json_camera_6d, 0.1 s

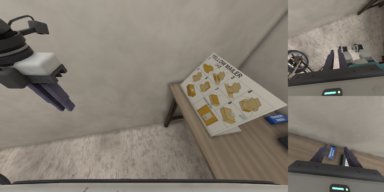R 798 -25 401, 54 51 67, 26 65 -71, 71. L -254 33 312, 0 66 75, 100 0 0, 17. Base. Head 0 49. Camera 1325, 0 -66 -75
{"right": {"position": [0.798, -0.025, 0.401], "rotation": [0.800, -0.559, -0.218, 0.263, 0.654, -0.710], "gripper": 0.071}, "left": {"position": [-0.254, 0.033, 0.312], "rotation": [0.005, -0.751, 0.660, 1.000, 0.004, -0.002], "gripper": 0.017}, "base": [0.000, 0.000, 0.000], "head": [0.000, 0.854]}

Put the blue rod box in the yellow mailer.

{"right": {"position": [0.799, 0.007, 0.441], "rotation": [0.797, -0.535, -0.281, 0.218, 0.688, -0.692], "gripper": 0.071}, "left": {"position": [-0.254, 0.033, 0.312], "rotation": [0.004, -0.751, 0.660, 1.000, 0.004, -0.002], "gripper": 0.017}, "base": [0.000, 0.000, 0.000], "head": [0.000, 0.854]}
